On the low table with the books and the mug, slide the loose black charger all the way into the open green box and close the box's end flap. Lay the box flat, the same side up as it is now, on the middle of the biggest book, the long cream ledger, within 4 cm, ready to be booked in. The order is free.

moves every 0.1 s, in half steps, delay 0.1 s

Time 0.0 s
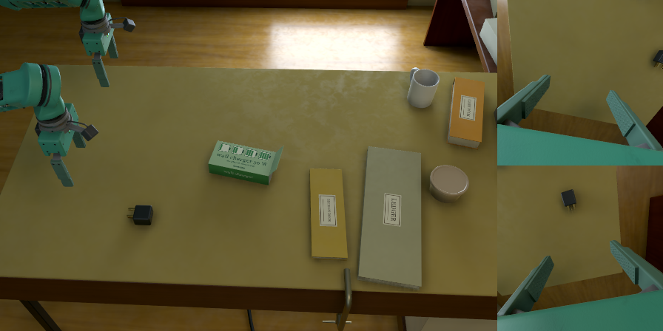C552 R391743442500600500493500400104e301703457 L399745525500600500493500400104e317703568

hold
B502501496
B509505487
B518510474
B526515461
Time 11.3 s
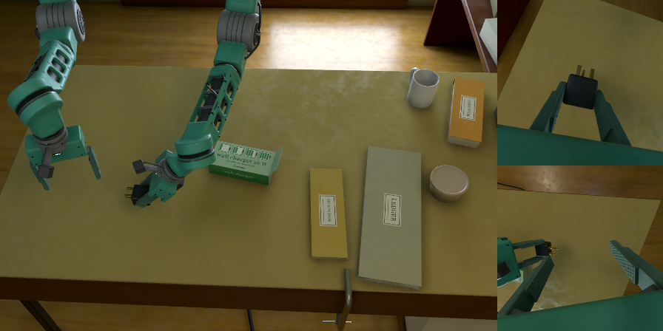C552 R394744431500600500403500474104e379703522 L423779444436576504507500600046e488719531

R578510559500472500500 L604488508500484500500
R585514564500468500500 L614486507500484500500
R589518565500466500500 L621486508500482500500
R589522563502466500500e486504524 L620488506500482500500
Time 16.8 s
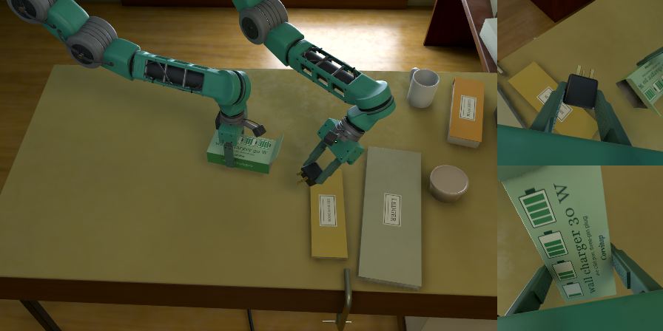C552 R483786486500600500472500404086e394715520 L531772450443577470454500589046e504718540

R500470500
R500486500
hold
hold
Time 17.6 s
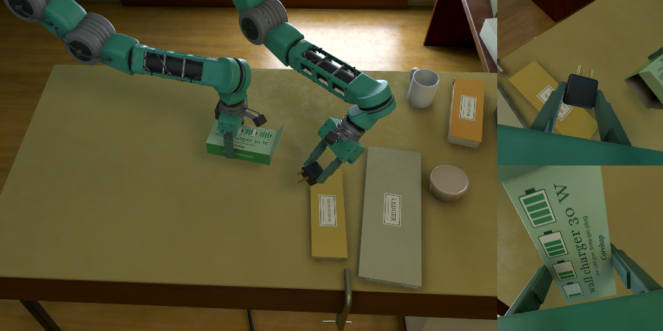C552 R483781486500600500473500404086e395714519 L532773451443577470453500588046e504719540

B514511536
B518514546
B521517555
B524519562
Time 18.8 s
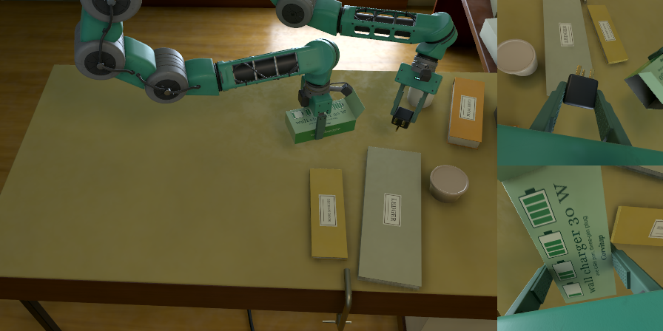C552 R540781503500600500529500404086e445714484 L600773499469576444413500549046e527719559

B526521569
B524519562
B521517554
B517514545
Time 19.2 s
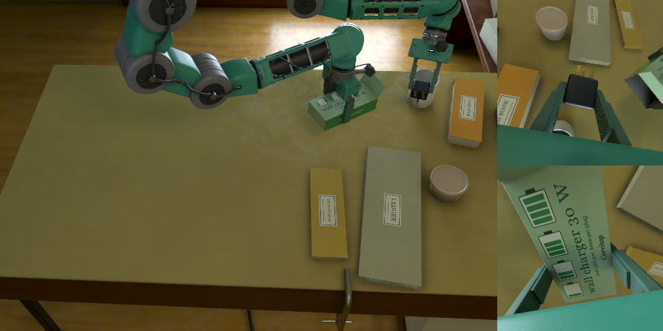C552 R558780518500600500549500413086e472714478 L617772527482576438404500529046e534719571

B514511536
B510508527
B506504516
hold
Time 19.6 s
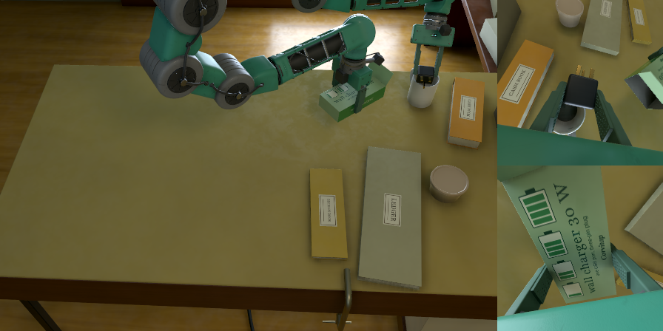C552 R564780525500600500556500417086e482714478 L622772539487577437402500520046e536719575

hold
hold
hold
hold
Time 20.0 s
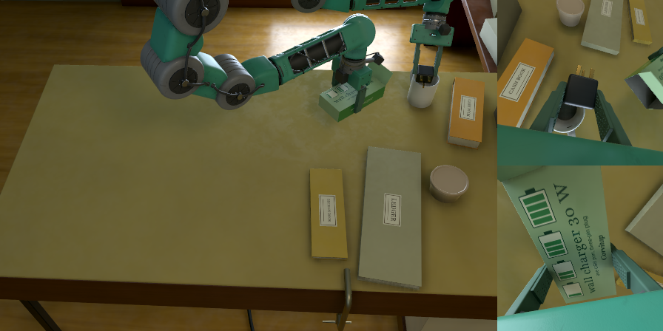C552 R564781524500600500556500417086e482714478 L622773539487577437402500520046e536719575

R504500487500496500500 L497500492
R506500471500492500500 L491500481
R512500446500488500500 L482502464
R517500425500482500500 L476502449
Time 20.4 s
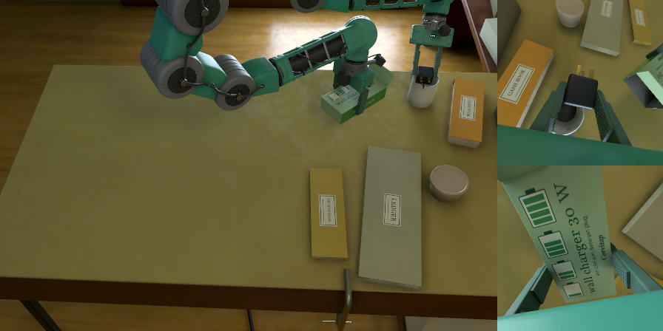C552 R565780521500600500559500419086e481714477 L621772536487577437402500520046e535719575

R524500405500478500500 L470502438
R526500395500474500500 L467504432
R528500390500472500500 L465506431
R528500390498472500500 L465506431
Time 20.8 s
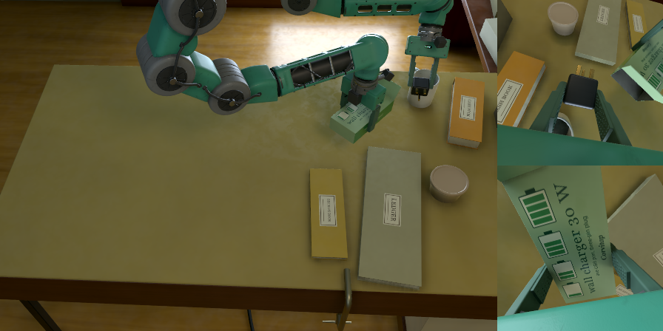C552 R569781502500600501571501429086e480714474 L615773524487577437402500520046e530720573

R527500389498472498500 L465506429
R529500386498472498500 L467508428
R527502387500472500500 L465512429
R529500388500472500500 L465512429
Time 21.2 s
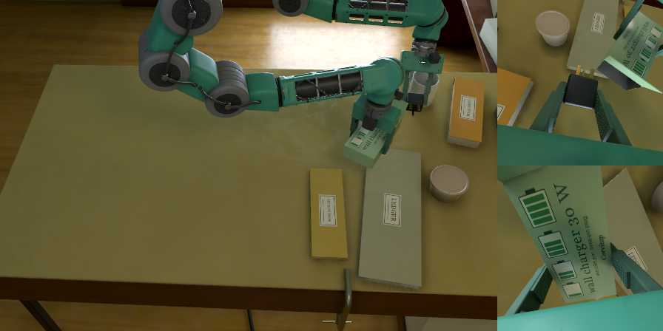C552 R575781480500600500583500444086e480713471 L608775510487577437402500520046e525721573

R528500390498472500500 L467514430
R528500390498472498500 L467514430
R527502389498472498500e533486479 L467516430
R527502389500472500500e539484476 L467520432
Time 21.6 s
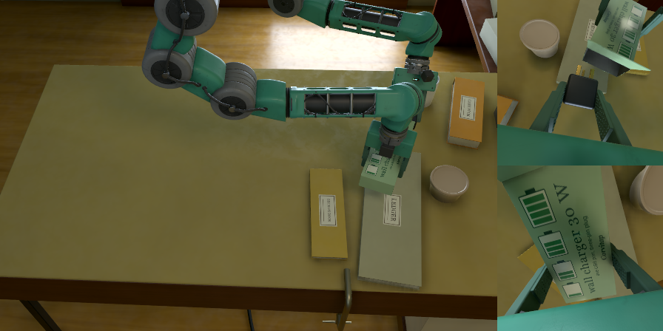C552 R580781459500600500592500461086e485712468 L601778497487577437402500520046e523721573

R527508399500476500500e539486476 L472532440
R521520416500480500500e535492476 L478542451
R515536441498484498500 L485554466
R509550464498490498500 L491562479
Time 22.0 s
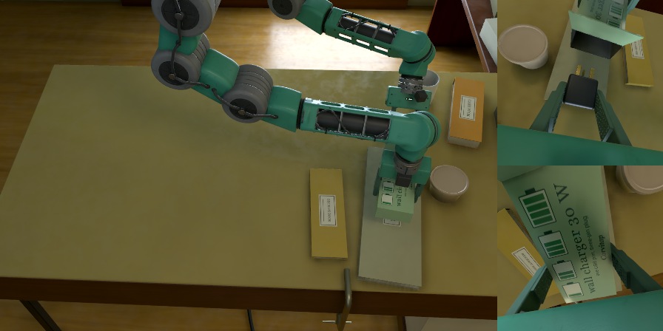C552 R585784440500600501597500476086e493710463 L596785485487577437402500520046e523723572

R504558485 L493556483
R501556496 L495544483
R502542500 L497526478
R500530500 L497514478
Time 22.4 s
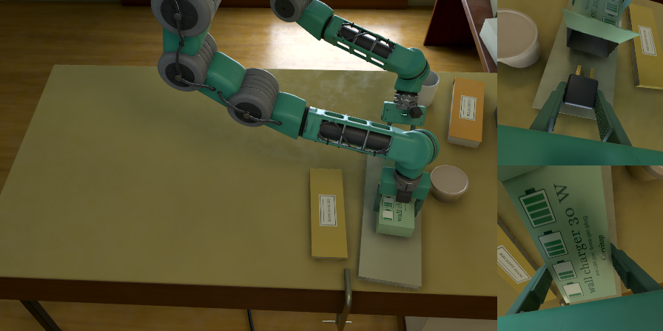C552 R586794437500600500598500479086e496711461 L595795481487576437402500520046e526724571

R500518500500500500500 L497506482
R500510500 L498500488
hold
hold
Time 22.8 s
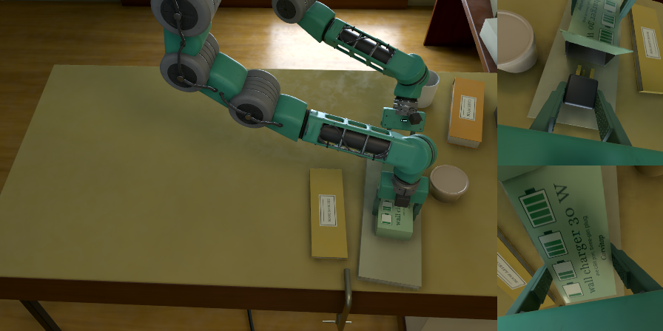C552 R586798437500600500598500479086e497712461 L594796478487577437402500520046e527724570

hold
R500502500
R500506500
R500508500
R500500500
R498500500
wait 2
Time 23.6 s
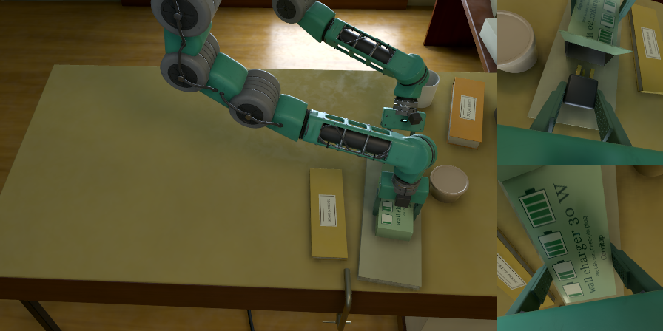C552 R586798437500600500598500479086e497712461 L595796478487577437402500520046e527724570

hold
hold
L499500494
L498500486
L494500477
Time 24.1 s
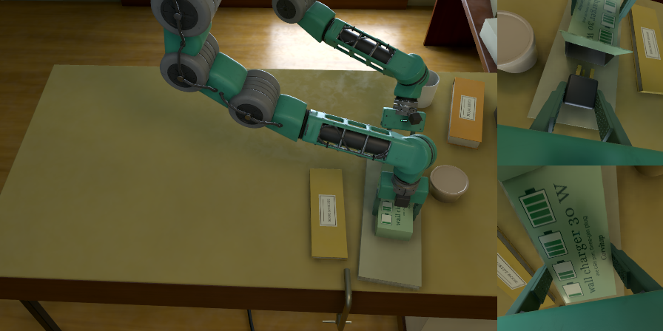C552 R586798437500600500598500479086e497712461 L594796478487577437402500520046e527724570

L493500471
L493500467
L495498466
L493500469
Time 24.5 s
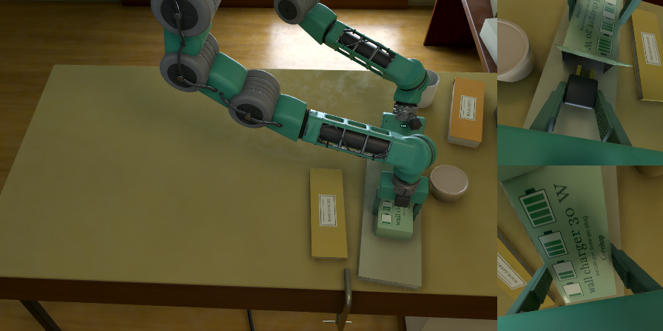C552 R586798437500600500598500479086e497712461 L593796473487577437402500520046e529724568

L493500469
L493500469
L493500471
L494502475
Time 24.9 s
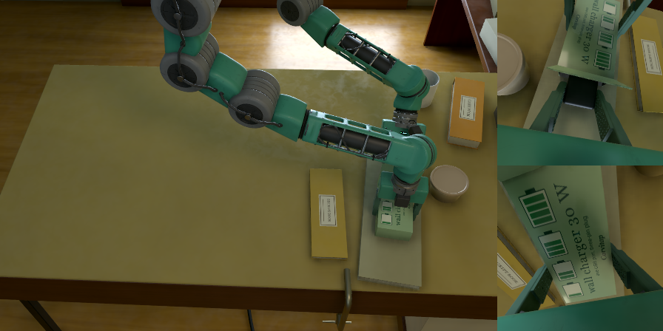C552 R586798437500600500598500479086e497712461 L592796466487577437402500520046e530724566

L494502477
L497502482
L498502488
hold
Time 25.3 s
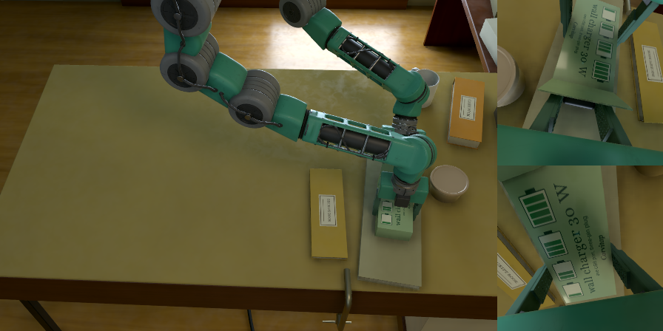C552 R586798437500600500598500479086e497712461 L591796462487577437402500520046e532723563

hold
hold
L500500500500500500510
L502500500500500500507
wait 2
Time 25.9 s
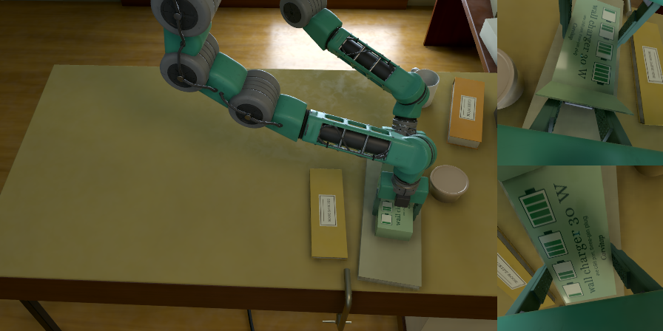C552 R586798437500600500598500479086e497712461 L591797461487577437402500520046e532723563

hold
hold
L498500502
L501500508
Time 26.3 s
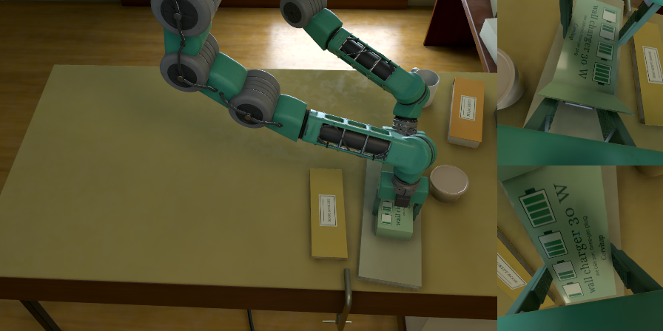C552 R586798437500600500598500479086e497712461 L591797461487577437402500520053e532723563

L503498518
L507498531
L508498541
L508498537
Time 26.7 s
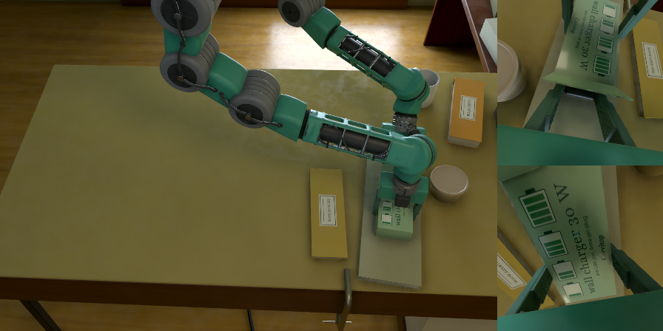C552 R586798437500600500598500479086e497712461 L592796465487577437402500520053e531724565

L504498528
L502500514
hold
hold
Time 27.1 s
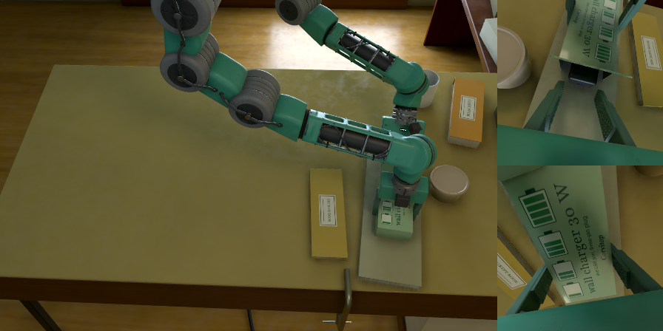C552 R586798437500600500598500479086e497712461 L593796470487576437402500520053e529724567

L502502500500500500462
L500506500
L500508500
L500508498
L499506496
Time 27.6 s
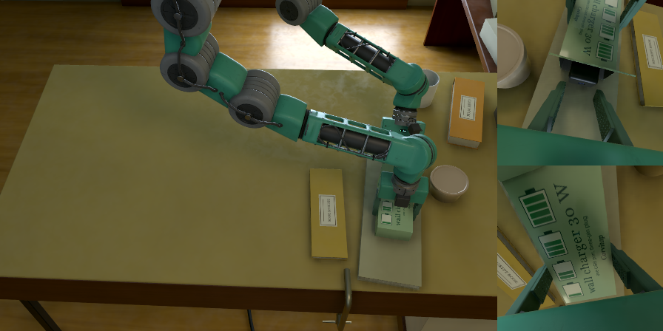C552 R586798437500600500598500479086e497712461 L593797470487576437402500520045e529724567

L498506490
L495506483
L494506473
L493504465
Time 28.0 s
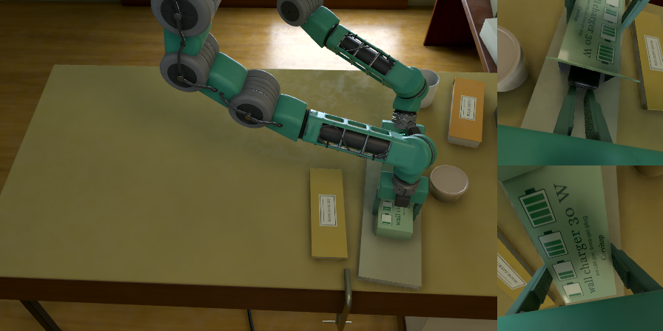C552 R586798437500600500598500479086e497712461 L592799468487576437402500520015e530724566

L494504462
L493504465
L493504471
L495502479
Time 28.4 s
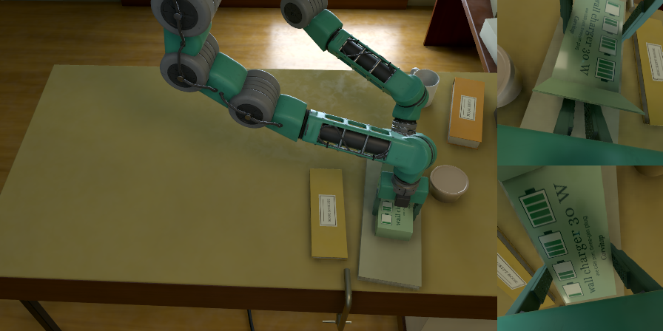C552 R586798437500600500598500479086e497712461 L591799461487576437402500520015e533724563

hold
L501498504
L502494516
L507482533
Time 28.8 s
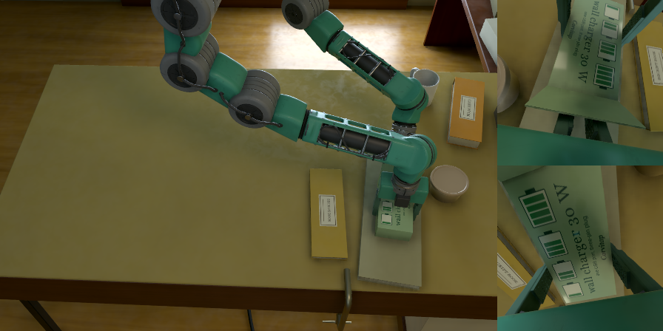C552 R586798437500600500598500479086e497712461 L590799460487577437402500520015e533724562

L511468547
L513446555
L510428549
L507418531
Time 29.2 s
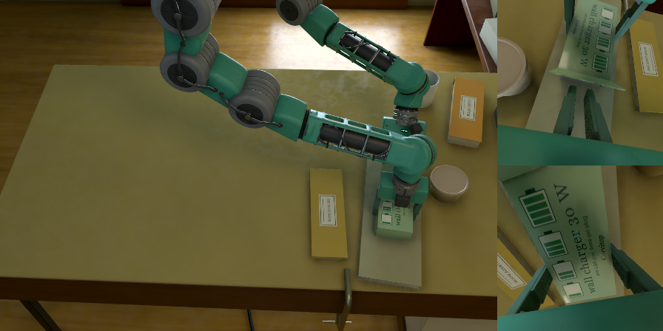C552 R586798437500600500598500479086e497712461 L592792468487576437402500520015e530724566

L501422508
L496440476
L491464455
L490498451
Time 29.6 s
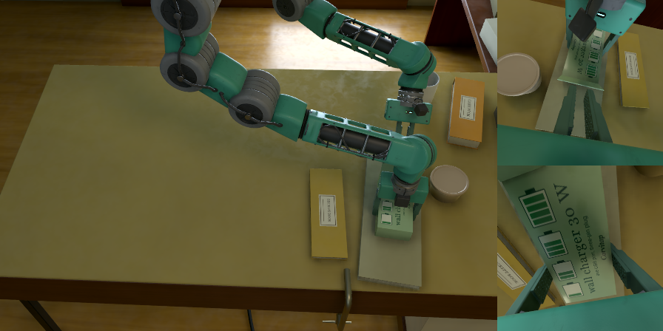C552 R586798437500600500598500479086e497712461 L592778467487577437402500520015e528722568

L492522463
L496544486
L501552506
L503558520
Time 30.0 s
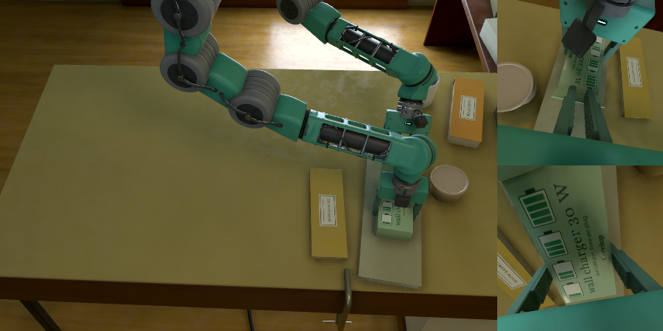C552 R586798437500600500598500479086e497712461 L591783462487577437402500521015e530722565

L504558524
L503554520
L502548514
L500540502
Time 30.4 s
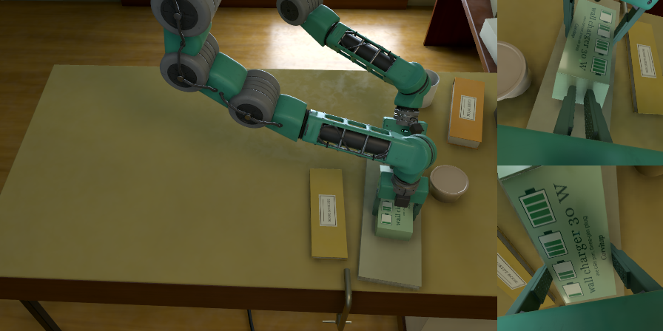C552 R586798437500600500598500479086e497712461 L592794466487576437402500520015e530723566

L499530492
L498518484
L497508482
L496502484
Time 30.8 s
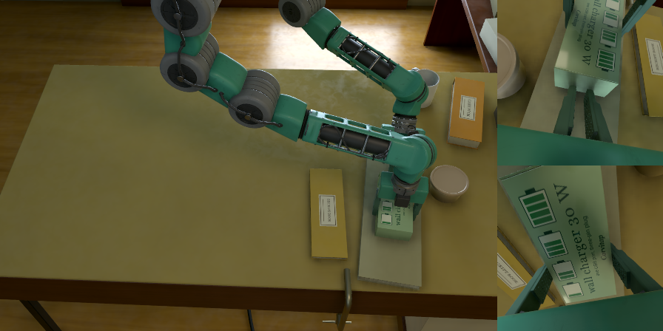C552 R586798437500600500598500479086e497712461 L592799465487576437402500520015e531724565

L498500488
hold
hold
hold
R500500500500500500518 L501496506500500500540
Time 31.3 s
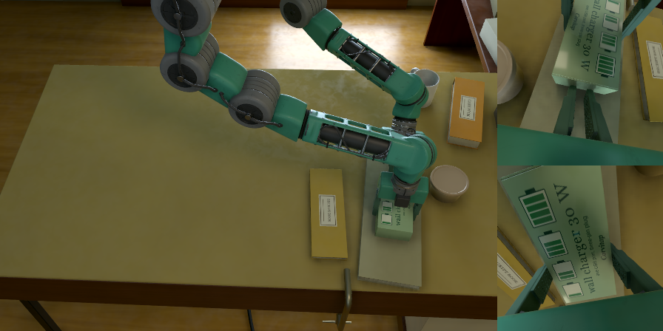C552 R586798437500600500598500479086e497712461 L591799463487577437402500520015e532724563

L502492516500500500540
L507484529500500500540
L508476539500500500540
R500496500 L509466543500500500540
